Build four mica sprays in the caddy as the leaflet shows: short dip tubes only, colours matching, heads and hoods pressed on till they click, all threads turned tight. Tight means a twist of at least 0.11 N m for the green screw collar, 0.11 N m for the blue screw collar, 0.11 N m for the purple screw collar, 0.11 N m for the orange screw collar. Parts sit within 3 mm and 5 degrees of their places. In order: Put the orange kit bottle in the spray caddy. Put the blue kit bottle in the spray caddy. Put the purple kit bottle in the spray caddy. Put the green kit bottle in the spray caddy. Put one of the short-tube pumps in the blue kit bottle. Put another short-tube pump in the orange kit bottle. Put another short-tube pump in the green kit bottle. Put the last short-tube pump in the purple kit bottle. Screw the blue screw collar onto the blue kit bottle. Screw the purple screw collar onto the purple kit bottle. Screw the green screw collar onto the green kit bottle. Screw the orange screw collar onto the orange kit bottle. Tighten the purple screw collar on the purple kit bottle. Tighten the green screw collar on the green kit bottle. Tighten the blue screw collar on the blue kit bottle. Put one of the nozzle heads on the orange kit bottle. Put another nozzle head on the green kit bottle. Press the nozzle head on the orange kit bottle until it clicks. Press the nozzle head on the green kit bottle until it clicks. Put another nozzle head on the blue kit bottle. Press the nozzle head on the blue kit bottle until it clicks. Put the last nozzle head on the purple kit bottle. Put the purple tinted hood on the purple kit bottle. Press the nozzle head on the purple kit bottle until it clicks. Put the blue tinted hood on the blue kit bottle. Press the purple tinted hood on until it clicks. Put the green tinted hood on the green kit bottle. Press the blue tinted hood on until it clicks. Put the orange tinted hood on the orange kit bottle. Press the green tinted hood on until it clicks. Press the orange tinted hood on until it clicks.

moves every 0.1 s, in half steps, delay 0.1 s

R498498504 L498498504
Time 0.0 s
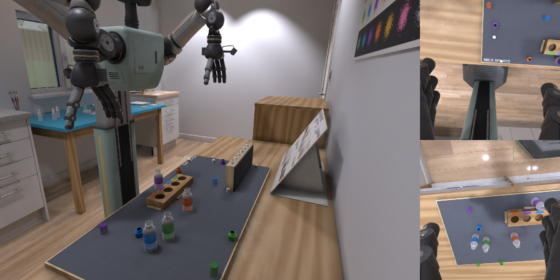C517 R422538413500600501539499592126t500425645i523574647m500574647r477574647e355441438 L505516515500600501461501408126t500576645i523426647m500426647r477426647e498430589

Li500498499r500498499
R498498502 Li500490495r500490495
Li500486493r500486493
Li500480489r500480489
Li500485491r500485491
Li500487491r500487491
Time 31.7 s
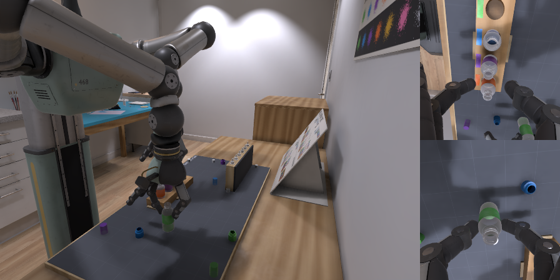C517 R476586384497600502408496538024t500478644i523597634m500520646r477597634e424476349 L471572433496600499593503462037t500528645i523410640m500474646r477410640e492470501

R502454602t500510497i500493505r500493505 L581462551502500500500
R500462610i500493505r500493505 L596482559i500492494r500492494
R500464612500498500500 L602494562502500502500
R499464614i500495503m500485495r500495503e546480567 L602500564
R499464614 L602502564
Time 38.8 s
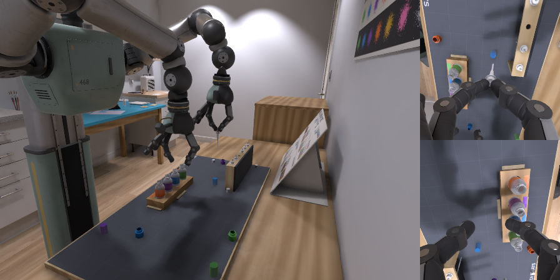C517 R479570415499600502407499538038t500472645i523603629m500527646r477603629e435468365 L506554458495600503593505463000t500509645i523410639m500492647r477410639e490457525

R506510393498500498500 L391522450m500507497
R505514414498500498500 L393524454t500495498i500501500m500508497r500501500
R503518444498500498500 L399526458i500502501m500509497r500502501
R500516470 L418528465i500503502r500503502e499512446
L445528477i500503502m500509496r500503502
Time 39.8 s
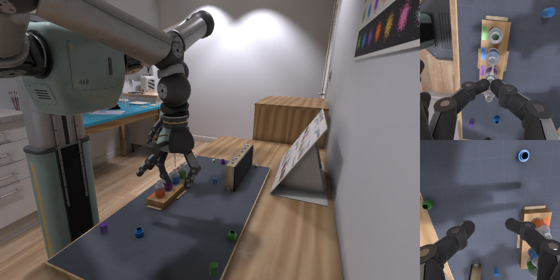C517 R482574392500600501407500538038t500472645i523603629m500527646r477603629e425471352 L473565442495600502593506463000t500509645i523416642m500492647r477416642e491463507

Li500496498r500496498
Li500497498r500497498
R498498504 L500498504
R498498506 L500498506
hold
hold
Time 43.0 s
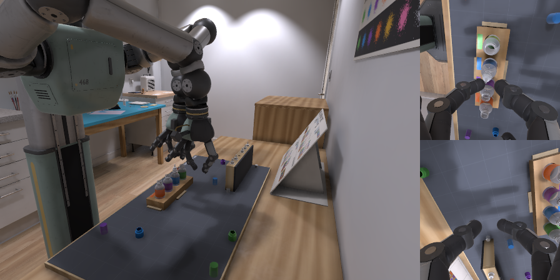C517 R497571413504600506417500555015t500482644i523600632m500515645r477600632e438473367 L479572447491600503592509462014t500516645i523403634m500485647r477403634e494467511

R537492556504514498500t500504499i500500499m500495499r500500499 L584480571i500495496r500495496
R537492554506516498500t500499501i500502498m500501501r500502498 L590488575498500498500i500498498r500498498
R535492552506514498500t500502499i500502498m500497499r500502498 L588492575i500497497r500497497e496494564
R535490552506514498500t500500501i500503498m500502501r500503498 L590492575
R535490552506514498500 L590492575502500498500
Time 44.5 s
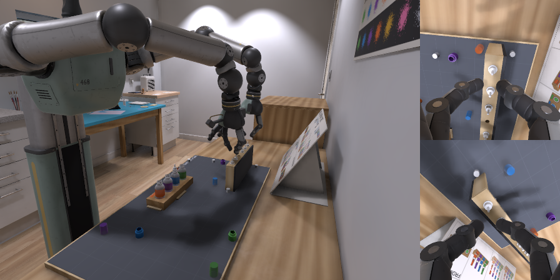C517 R522570448509598515438494579014t500483645i523602629m500515647r477602629e452482398 L543570500493600501592507462015t500517645i523400632m500484647r477400632e493470542

hold
hold
hold
hold
R496500496
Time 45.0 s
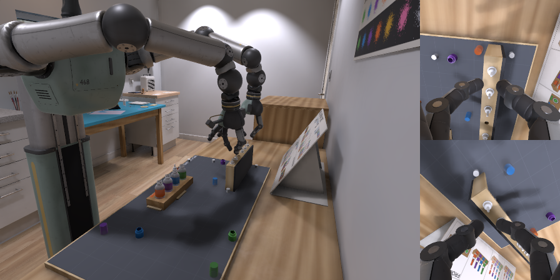C517 R522570448510598515438494578014t500483645i523602629m500515647r477602629e452482398 L544570500493600502592507462015t500517645i523400632m500484647r477400632e493471542

L496498496
R496498496
hold
hold
hold
R494514500500502500500t500502499m500498499
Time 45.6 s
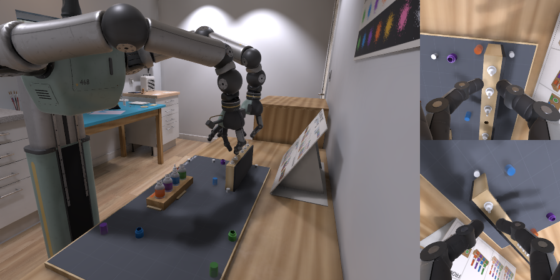C517 R522570448510598515438494578014t500483645i523602629m500515647r477602629e452482398 L543570500493600502592507462015t500517645i523400632m500484647r477400632e493471542

R494530500t500505498i500497503m500493497r500497503
R496536500t500502500i500501500m500498500r500501500
R498530500500500498500t500504499i500498502m500495499r500498502
R496518500t500499501i500501499m500503502r500501499
Rr500501499
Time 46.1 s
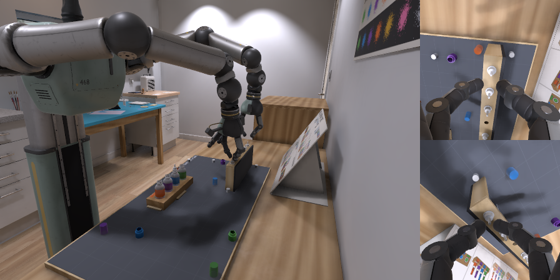C517 R522578448510598515439494579008t500486644i523602630m500511646r477602630e453486398 L543571500493600502592507462015t500517645i523400632m500484647r477400632e493471542

Ri500504497
hold
Rt500499500i500502498
hold
Rt500504500m500496500
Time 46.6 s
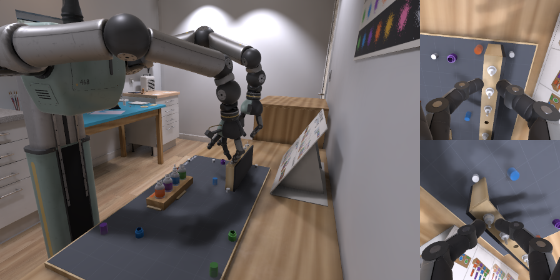C517 R522578448510598515439494579011t500485645i523602629m500514647r477601630e453487398 L543570500493600502592507462015t500517645i523400632m500484647r477400632e493471542

Rt500505500m500495500
Rm500494500
Rt500505500m500494500
Rt500505500m500494500
Rt500501500m500498499r500501499
Rt500503498i500498502m500493496r500499500
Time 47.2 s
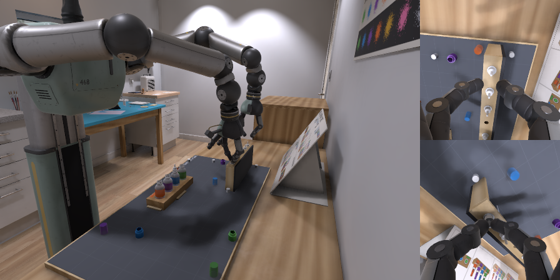C517 R522578448510598515439494579000t500490645i523602629m500508648r477601630e453487398 L543570500493600502592507462015t500517645i523400632m500484647r477400632e493471542

Rt500505497i500494505m500491495r500496503
Rt500506497m500490496r500495504
Ri500494505m500491497r500496503
R498500500t500506498i500494505r500498502
Ri500494505
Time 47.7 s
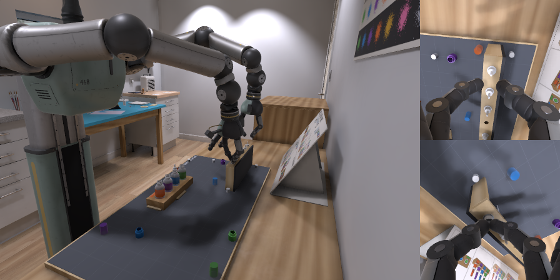C517 R522578448510598515439494579000t500490645i523597634m500507647r477593637e453487398 L543571500493600502592507462015t500517645i523400632m500484647r477400632e493471542

R496500498
hold
Rm500491496r500499501
hold
hold
R496478500
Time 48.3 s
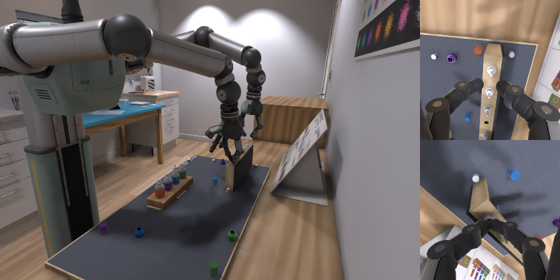C517 R522579448510598515439494579000t500490645i523591639m500507647r477591638e453487398 L543570500493600502592507462015t500517645i523400632m500484647r477400632e493471542

R496456500e498472508
R498432498t500505498m500493497r500501499e494456506
R496418498t500504499i500502498m500495498r500503498
R494410498i500503498r500504497
R488412495500498500500i500504497r500505496
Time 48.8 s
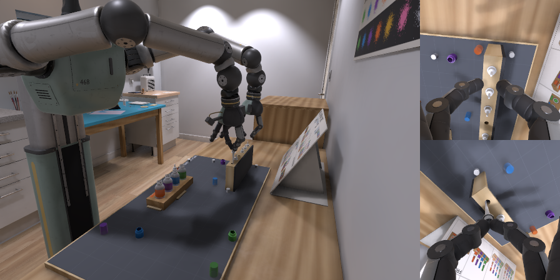C517 R522566448510598515439494579000t500490645i523591639m500507647r477590640e451478398 L543571500493600502592507462015t500517645i523400632m500484647r477400632e493471542

R461430482500490500500r500504497
R432454468500484500500
R409484453500478500500
R399512448500474500500
R395528448498474502500t500504498m500493497
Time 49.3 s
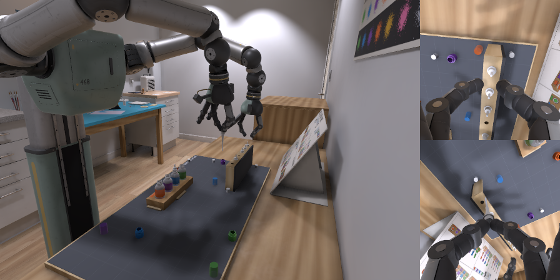C517 R509550442509598516431495572000t500490645i523593637m500507647r477593637e444468383 L543570500493600502592507462015t500517645i523400632m500484647r477400632e493471542

R393534448498474502500t500505498m500492497e455508416
R393536448500472502500i500501499m500492496r500501499e449510417
R391534446500472500500m500492497e445514421
R395534448500474500500i500500499m500492496r500500499e446518429
R401532452502476502500t500504498m500494497e444516437
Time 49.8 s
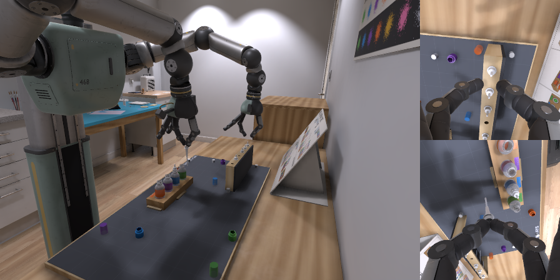C517 R480559427505598517415495552000t500491645i523592638m500507647r477592638e430470359 L543570500493600502592507462015t500517645i523400632m500484647r477400632e493471542

R422524464502480502500i500504497r500504497e455514454
R449514477500486500500m500494498
R475506489
R492502496
R498500500500500502500
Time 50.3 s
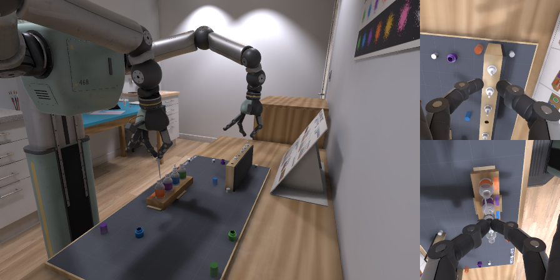C517 R463565419502598518408495538000t500491645i523591638m500508647r477592638e419473347 L543570500493600502592507462015t500517645i523400632m500484647r477400632e493471542

Rt500503499i500504497r500504497
hold
L496500500t500499500i500497498m500502500r500497498
R500504498502500506500 L496512498502498498500i500496497r500496497
R504510498505500512500 L496528498i500498498r500498498
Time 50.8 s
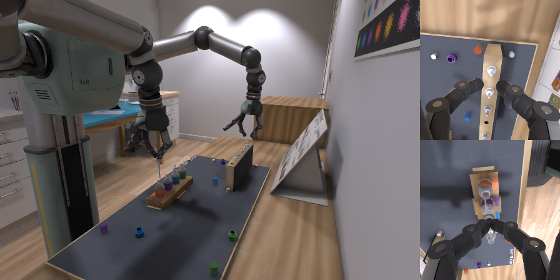C517 R463565419501598519408494538000t500490645i523594636m500507647r477595636e420473347 L543571500493600502592507462015t500517645i523400631m500484647r477400631e493471542

R502520498505500510500 L496536498500500498500t500499500e510532499
R500526500 L498534500e508534504
R498532500 L498518502i500498498r500498498
R496540500 Li500497497r500497497
R496544500 L496496498
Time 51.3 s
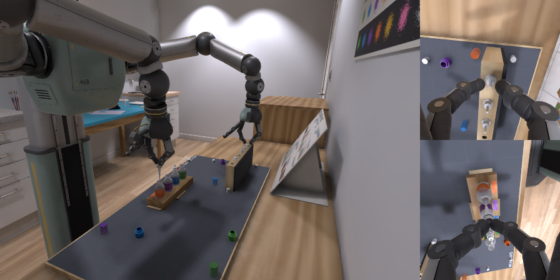C517 R463571418495598521408487537000t500490645i523594636m500507647r477596635e422478348 L543579500495600502593506463012t500516645i523400631m500486647r477400631e494477543

R496546500
R498538498
R498528500
R498514500
hold
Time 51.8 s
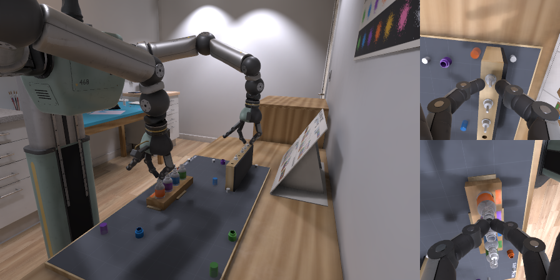C517 R463582419495598521408487537000t500491645i523594636m500507647r477596635e424484348 L543578500495600502593506463012t500516645i523400631m500486647r477400631e494477543

hold
hold
Ri500501499m500495498 Lt500498500i500498498m500503500r500498498
R498498500t500501499m500498499 Lt500495500m500506500
R498496500t500499500i500501500m500501500 L498500500t500495500
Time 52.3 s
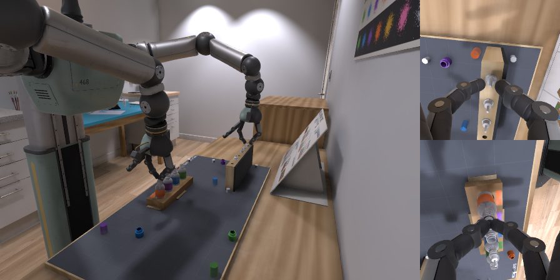C517 R463583418495598521408488537000t500491645i523593637m500508647r477596635e424485348 L543578500495600502593506463009t500514645i523400632m500488647r477400632e494477543

R498496500i500501499 Lt500495500m500506500
R498496500t500499500m500501500 L498500500t500495500m500506500r500497497
R496496500t500498500m500501500 Lt500497500m500502499
R496496500t500496500m500503500 Lt500497499i500498498m500506497r500498498
Rt500494500i500503498m500506500r500502498 Lt500495497i500501501m500510495r500501500
